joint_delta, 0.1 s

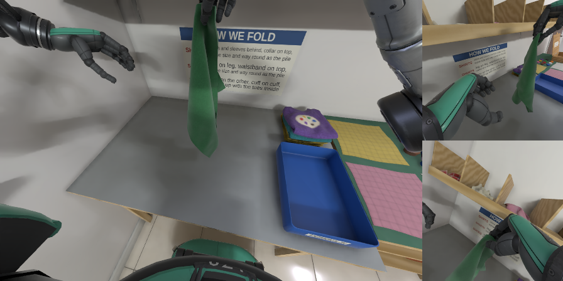R joints 94 15 -51 108 41 -93 64, 492 80 493, 37 32 -87, 89 16 44, 0, tips 17 39 125, 21 54 127, 3 49 125, -13 47 122, -27 48 110. L joints 46 74 -15 93 121 -75 -4, 482 321 374, -9 -59 -80, -89 41 -21, 50, tips 15 -14 125, 21 -80 125, 4 -79 125, -12 -80 122, -28 -82 109. Torso joints 265. Base. Head 9 43. Camera 126 13 536, 65 11 -75, 15 -99 -2

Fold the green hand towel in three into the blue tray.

Rt503534482i497477489m502492495r500500500l500500500 L500500500500500500500499t500500500i500500500m500500500r500500500l500500500 B500500500 E499500
